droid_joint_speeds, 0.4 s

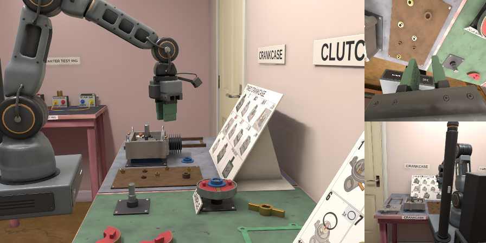R joints -2 8 113 0 59 -22, 445 16 194, 0 0 -100, 41 -91 0, 26. Torso joints 507. Base. Camera 315 -974 354, 17 97 -17, 98 -18 -2

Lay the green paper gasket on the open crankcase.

[0.51, 0.33, -0.43, 0.00, 0.11, -0.15, 0.72, 0.000, 0.000, 0.000, 0.000]
